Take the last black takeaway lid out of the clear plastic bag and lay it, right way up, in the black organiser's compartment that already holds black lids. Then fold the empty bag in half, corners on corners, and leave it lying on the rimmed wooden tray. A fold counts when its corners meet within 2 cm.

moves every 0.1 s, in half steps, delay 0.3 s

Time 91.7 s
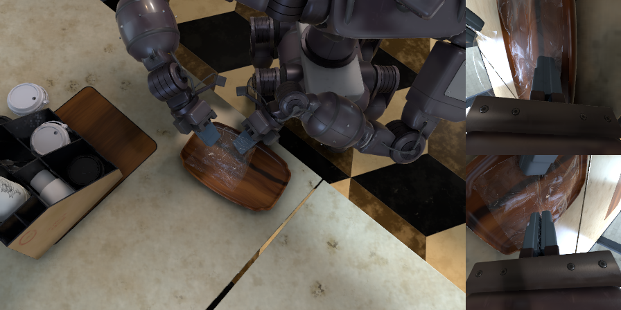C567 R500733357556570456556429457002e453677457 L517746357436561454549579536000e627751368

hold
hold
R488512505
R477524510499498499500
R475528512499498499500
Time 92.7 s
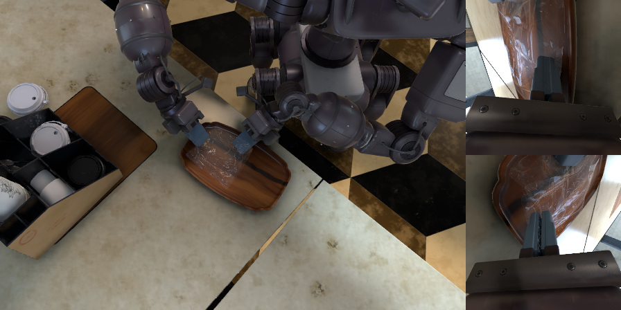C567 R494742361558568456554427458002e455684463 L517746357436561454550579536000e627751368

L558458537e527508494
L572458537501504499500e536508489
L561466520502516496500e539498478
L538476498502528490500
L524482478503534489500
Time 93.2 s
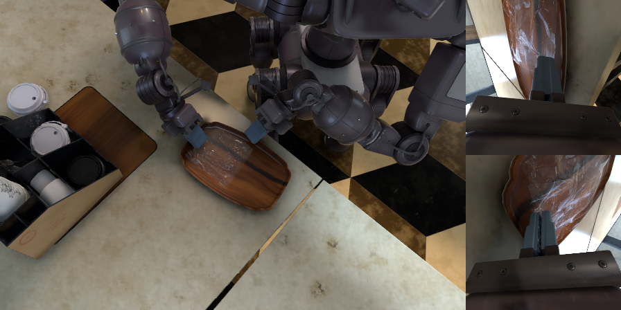C567 R494745361558568456554427458002e455686462 L527739363435561455550579536000e631752367

L521482470503536489500
L520482466505538490500
L517482465505538490500
R499500501 L513484467503536489500
L507486466503536489500
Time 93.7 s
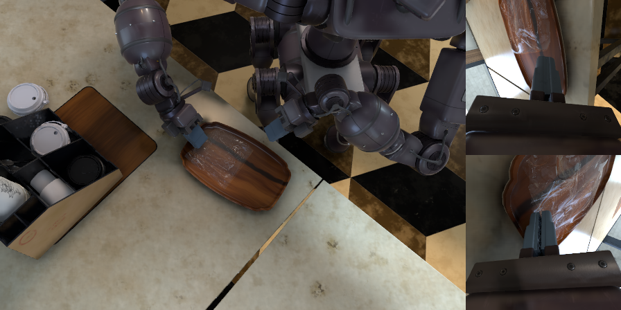C567 R494745361558568456554427458002e455686462 L536733360431568475564573522000e640748359

L497488464502536490500
L488490463500536492500e496454469
L476494462499536493500
L465496462497536494500
L458500463498536491500
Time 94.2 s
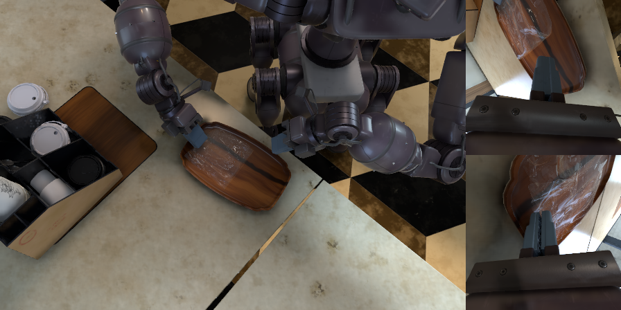C567 R493745361558568456554427458002e455686462 L537729351434575501575566499000e645738349

L457500461498536491500
L455500463496536493500
L458500465497534494500
R500500500 L475498479499520496500
L493498493
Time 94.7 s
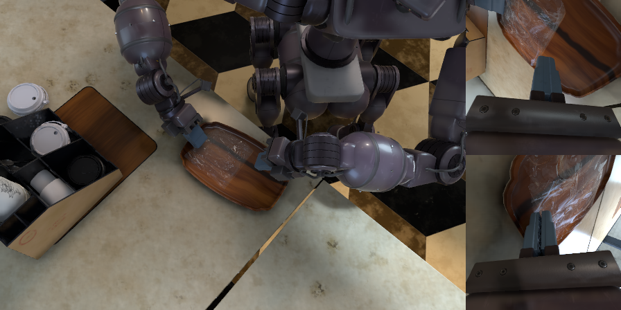C567 R493745361558568456554427458002e455686462 L526729340445580524574560469000e632723344

L501500499499500501500
R500500500
hold
L500500500
hold
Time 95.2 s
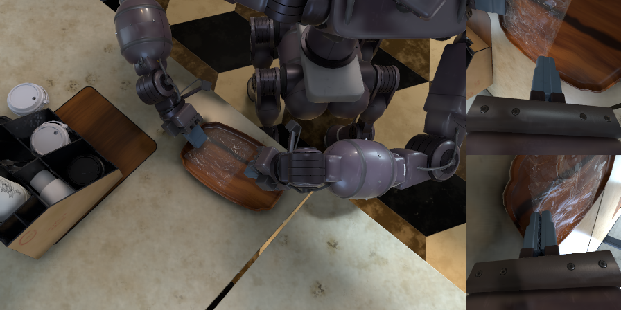C567 R493745361558568456554427458002e455686462 L523729338448581529571559462000e627719344

hold
R503500500
hold
R500500500
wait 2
L498504513500486503500
L496506528501472504500
L497508535501466507500
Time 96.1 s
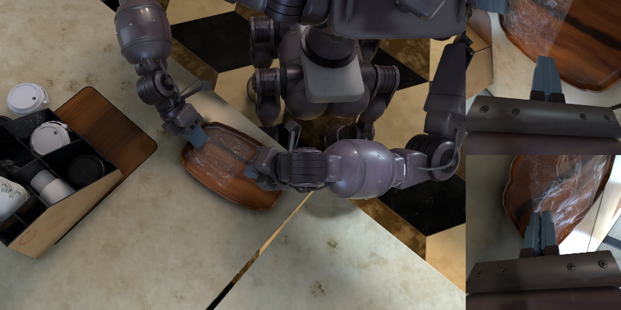C567 R494745361558568456554427458002e455686462 L523729338448581528571559462000e628719344

L496506534502466509500
L496508534502466509500
L496506534501466507500e511528512
L497506532501466507500e506526513
L497506532502466509500e502528517
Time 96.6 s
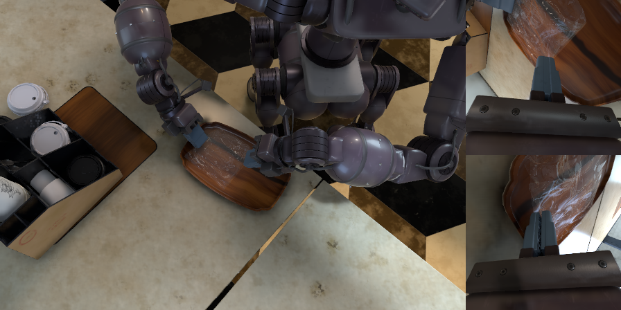C567 R494745361558568456554427458002e455686462 L522731346437577512576564485000e632728347

L494508529502466509500
L493510528501466507500
L492514527501466507500
L489520529498466507500
L483528529498464507500e477530534
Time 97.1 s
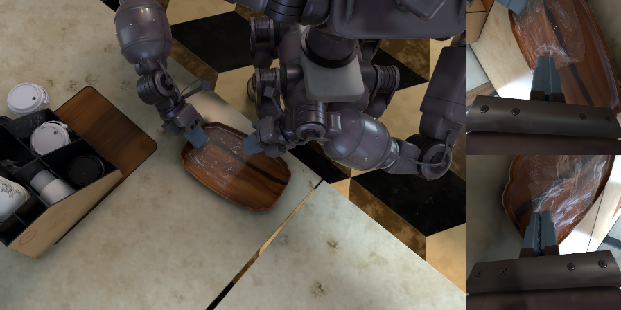C567 R494745361558568456554427458002e455686462 L521732353432572491572569510000e631736352

L479534527498464504500
L478538520498466504500
L479538516497470506500
L485536508498482504500
L490532501e498508510
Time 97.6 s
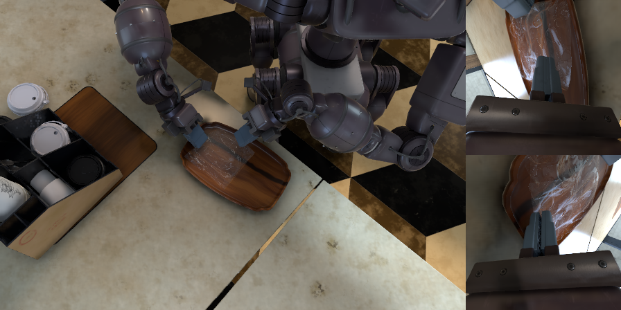C567 R494745361558568456554427458002e455686462 L516740360435568467561573532000e625744361

R504498499500504500500 L497520494500496500500
R508496500500508500500e500484500 L501506489500490500500
R508496500499508501500e500480500 L501504486501488499500
R508498500500510500500 L502504485501488499500
R508498500499510499500 L502504485500488500500
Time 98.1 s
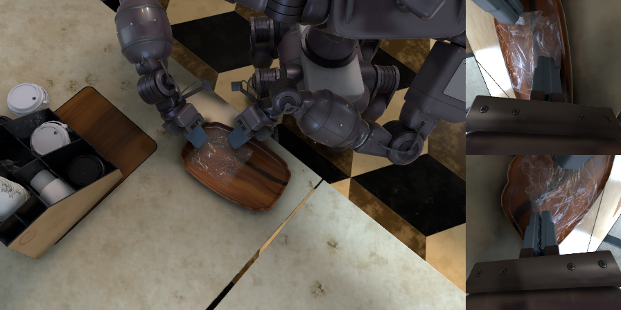C567 R494745361557568455553427457002e455685462 L514746361437566460555575537000e624746365

R508496500499508499500 L502504485500488500500
R507498499500508500500
R507498499500508500500
R506498497500500500500
R499500496500492500500 L500502497
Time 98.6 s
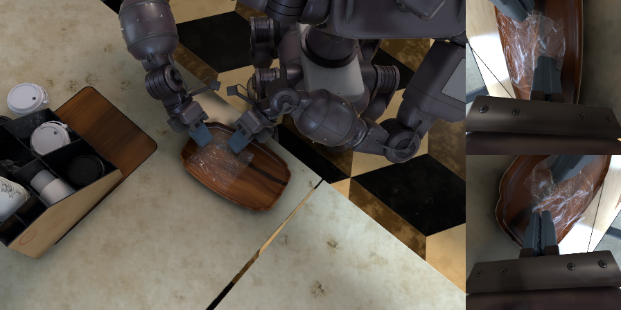C567 R496744361553568450550427453002e455681463 L514746358442566453551575543000e622747367

R495504491500488500500 L503486497
R495504491500488500500 L508468500501504499500
R496502493500488500500 L517456501502518496500e513480472
R497502494500490500500 L528456498503530494500e529478460
R499502496500494500500 L531462493503536494500e536480459
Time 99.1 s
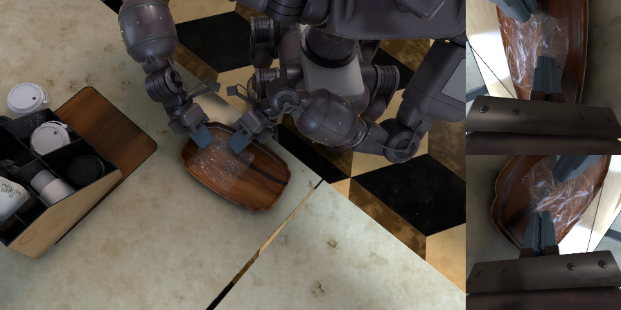C567 R497744359556568453552427456002e454682461 L515743357442567454552574542000e622746366

L529468487503538494500e536480462
L522474480502538493500e533474462
L515480475500538494500
L509488468500538494500
L507492464500538494500
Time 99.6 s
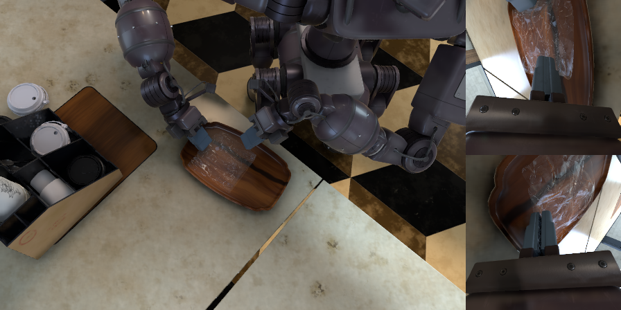C567 R496744359558568455554427458002e453684460 L522734356434571473565571527000e628742358

L506494459502538493500
L506494459502538493500
L505492458500538494500
L506494462500534494500
L503496476500520497500
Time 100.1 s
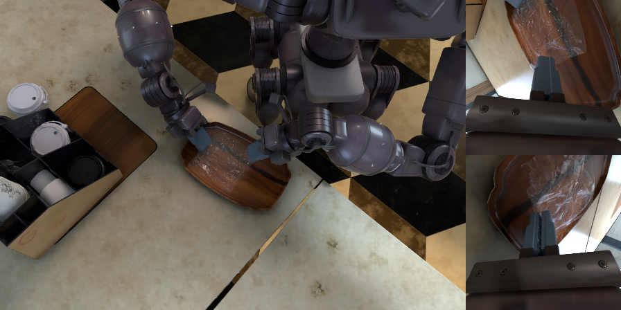C567 R496745359558568455554427458002e453684460 L524731345434575501575566499000e634732348

L500500492500508500500
hold
hold
L496504520500486503500
L493510536500472506500
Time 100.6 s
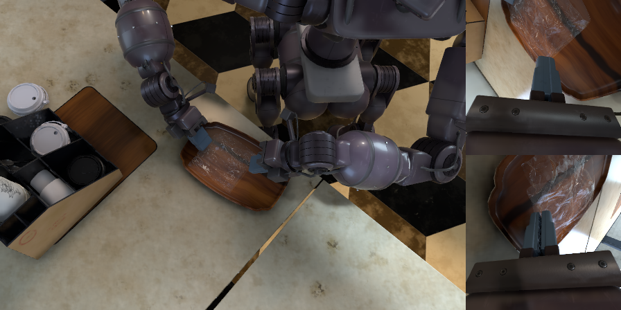C567 R496745359558568455554427458002e453684459 L525730340437576512575565486000e634728345

L489512545500466506500
L488512541500466506500e495526518
L488512538501468507500
L490514534501468507500
L487516533498468507500
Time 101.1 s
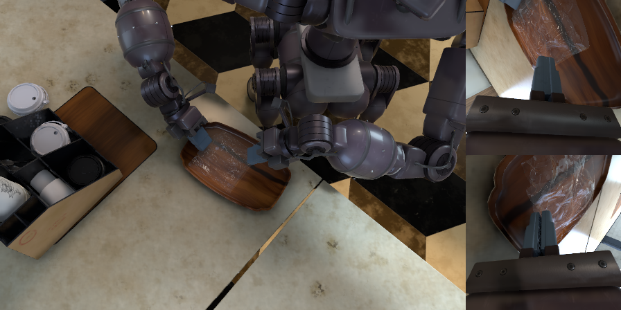C567 R496745359558568455554427458002e453684459 L523732348433574497574568504000e634734349

L484522533498468507500
L482526530500468506500e476528536
L482530525498466504500e474524534
L482530519497468506500e476522536
L484532515498474504500e479522533
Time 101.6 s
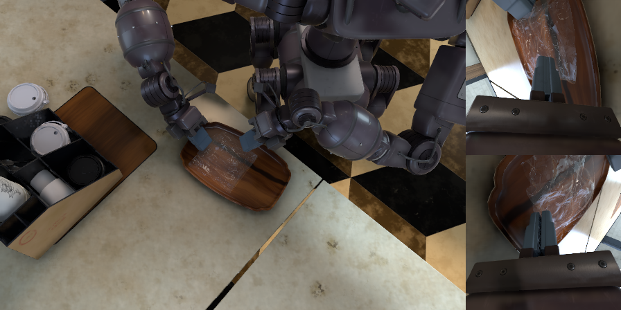C567 R496745359558568455554427458002e453684460 L520736356432570478566572523000e630741356

L487534506500484503500e489516524
L490532501
R504500502500502500500 L495518494500494500500
R507498502500506500500 L496506493500490500500
R508498503500510500500 L496504493500488500500
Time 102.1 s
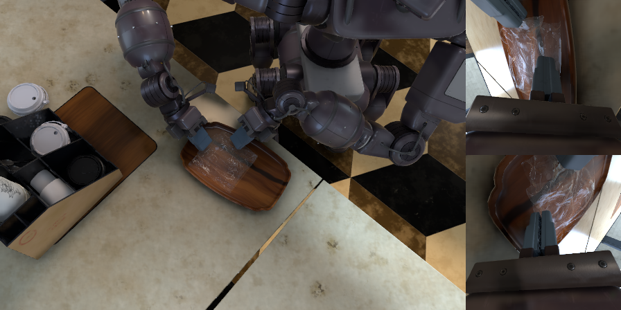C567 R496745359558568455554427458002e453684460 L515746360436567462556574536000e625747365

R508498503500510500500 L496504490500488500500
R508498503500508500500 L496504490500488500500
R508498503500508500500 L495504491501488499500
R508498503500510497500 L497504494
R507498502500508497500 L500502497
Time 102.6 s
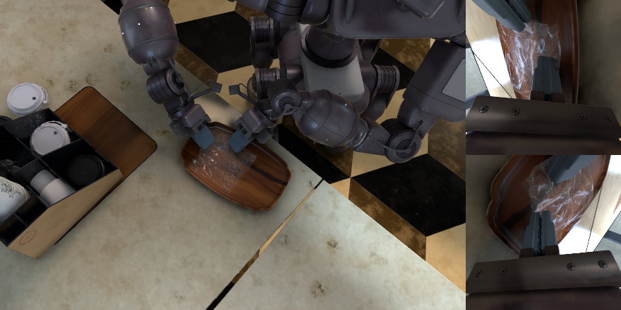C567 R498744359555568452551427455002e454681460 L514746358440566455552575541000e623748367

R501500499500502500500 L501488499e498492491
R497502497500494503500 L504470499500502497500e494484487
R493504495500490503500 L513458499502514496500e505482476
R492504497500488503500 L524460497503526494500
R493504495500488500500 L529466490503532494500
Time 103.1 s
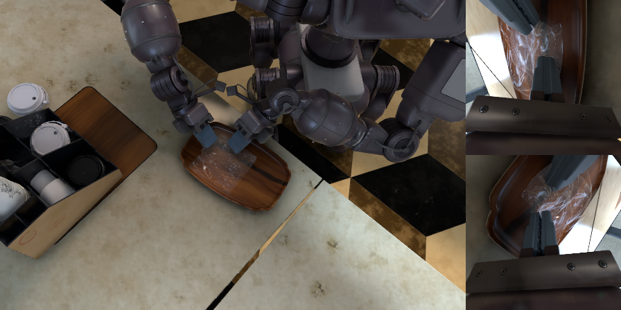C567 R499744360554568450549427453002e454680461 L514744357442567454551575543000e622747367

R494502497500488500500e496510493 L525468486503536494500
R496502498 L518476481503536494500
R499500499 L514484477502536496500
L507492472500534494500
L500492467500534494500
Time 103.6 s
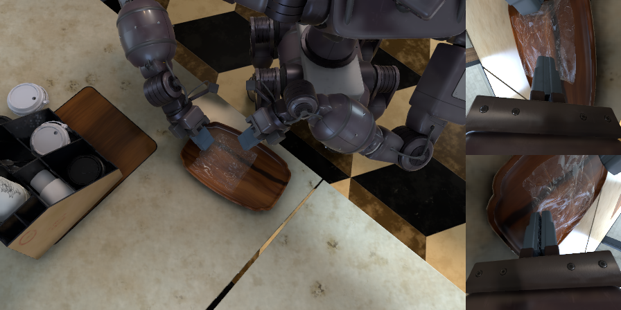C567 R498745359558568456554427458002e453683459 L520735355435570472564571529000e627742359

L497494464500536494500
L499498463500536494500
L498498462499534496500
L496498463499534496500
L496498463500534494500e493464477
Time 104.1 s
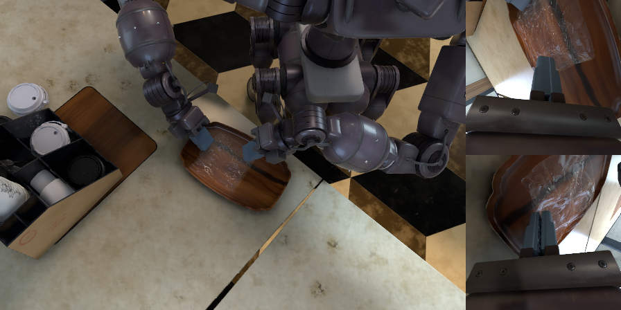C567 R498744359558569456555427458002e453683459 L521732347433574495574567506000e631735352

L496498463502532496500e490464480
L500498476500520497500
hold
hold
L499502499500500500500
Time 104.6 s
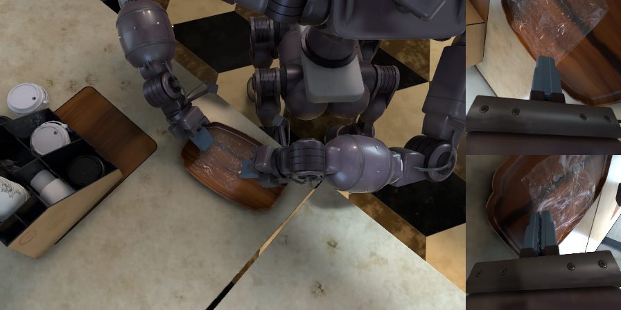C567 R497745359558569456554427458002e453683459 L520732337438577516574564482000e630725346

hold
hold
L489520494
L481542488
L484548488
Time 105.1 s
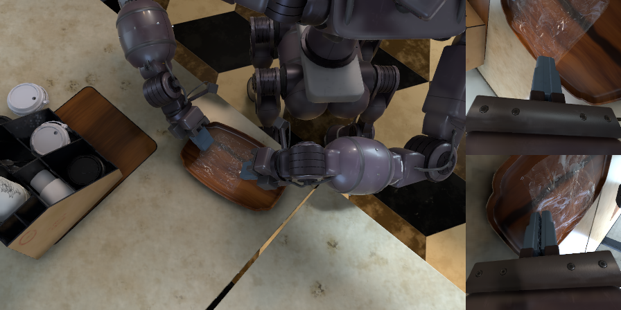C567 R497745359558569456554427458002e453683459 L520732337438577517574564481000e630725346

L495542494
L499538499
L499538499
L499524499
L501504501
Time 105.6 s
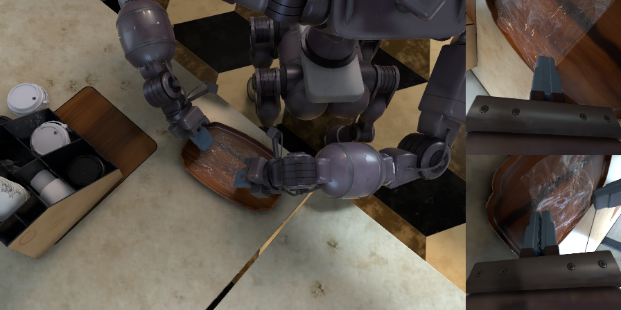C567 R498744359558569456555427458002e453683459 L517742335438577517574564481000e628728348

L507476507
L513456518
L525460537
L536482551
L536506551e537524502
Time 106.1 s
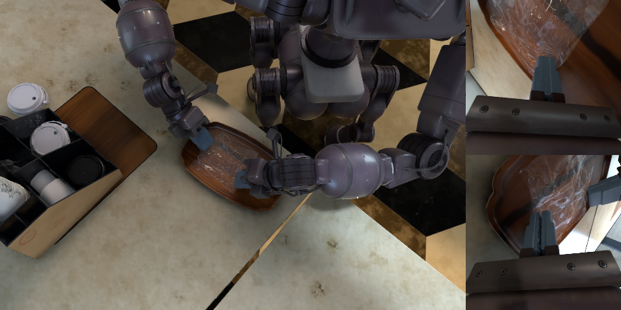C567 R497745359558569456554427458002e453683459 L518741337438577516574564481000e629730348

L528524540
L516534523
L507538510
L501526501
L500510500
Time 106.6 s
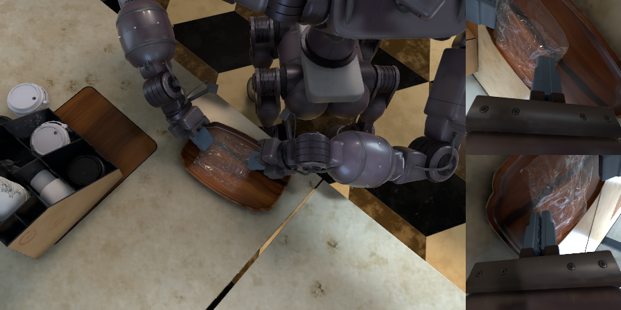C567 R497745359558569456554427458002e453683459 L526742347438577516574564481000e636734349

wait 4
R503498500 L500502500
R504496499500500500522
R504496499
R503496500 L500502500
R500496500
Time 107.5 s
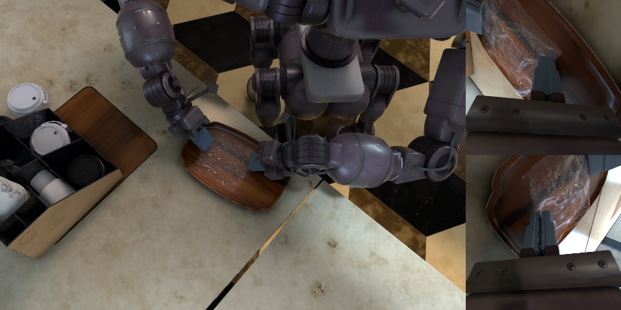C567 R498744359558569456554427458002e453683459 L526746348438577516574564481000e638737350

hold
hold
R499498501
R487490509503500503500
R475480517507500507500 L500498500
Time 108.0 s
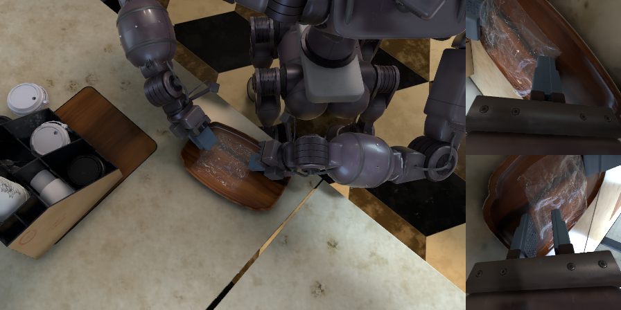C567 R498743359558569456555427458024e453683459 L526746348438577516574564481000e638737351

R468470518509500513500 L503482500
R469464517515502516511e505444506 L507462499500502500500
R480470510517510509500e503444497 L522446494501508501500
R491484502518520499500 L535440487501514501500
R496494498520528492500 L549436477501520504500
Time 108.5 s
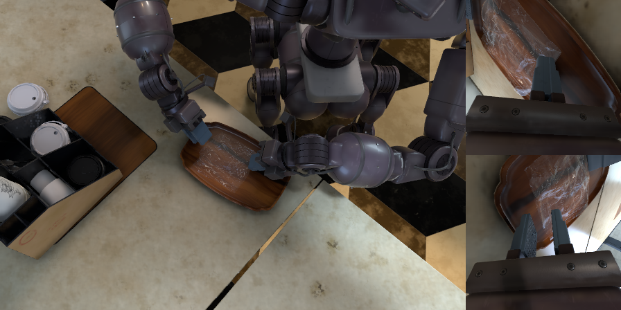C567 R493738362553575460559434454024e455675462 L526744348438577516574564481000e638736349

R497498497520532490500 L554440473501526504500
R499498499519532488500 L538462482501518504500
R499498499517530489500e500488494 L513486494
R499498499517530489500e500500500
R500498500520532490500
